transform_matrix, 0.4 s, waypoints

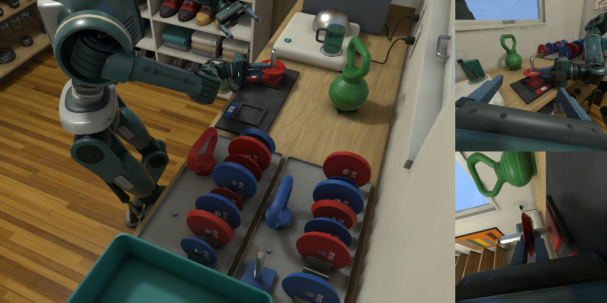R 577 69 909, 100 -1 -4, -4 0 -100, 14. L 534 269 973, 34 -94 -9, -89 -29 -35, 110. Base. Camera 214 -1071 1712, 13 68 -72, 98 -19 0
right matrix: -0.005 -0.043 0.999 0.577 -1.000 0.003 -0.005 0.069 -0.003 -0.999 -0.043 0.909; gripper: 0.014
left matrix: -0.300 -0.892 0.339 0.534 -0.202 -0.288 -0.936 0.269 0.932 -0.349 -0.094 0.973; gripper: 0.110
base: 0.000 0.000 0.000

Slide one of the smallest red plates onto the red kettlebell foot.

right matrix: -0.011 -0.038 0.999 0.577 -1.000 0.002 -0.011 0.068 -0.002 -0.999 -0.038 0.909; gripper: 0.062
left matrix: -0.300 -0.892 0.339 0.533 -0.202 -0.287 -0.936 0.269 0.932 -0.349 -0.094 0.973
